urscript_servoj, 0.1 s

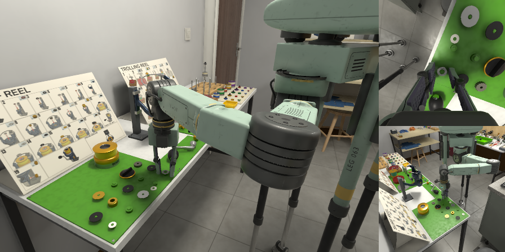R joints -37 98 85 128 81 89 31, 560 -176 24, 0 0 -100, 84 -54 0, 30. Torso joints 604. Base. Camera 791 367 431, -46 -79 -41, -87 50 1
servoj([-0.6406, 1.7028, 1.4824, 2.2271, 1.4135, 1.5593, 0.5454])
rq_move(191)
set_torso([0.604])
set_base([0.000, 0.000, 0.0000])

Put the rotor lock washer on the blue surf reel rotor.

rq_move(220)
set_base([0.000, 0.000, -0.0001])
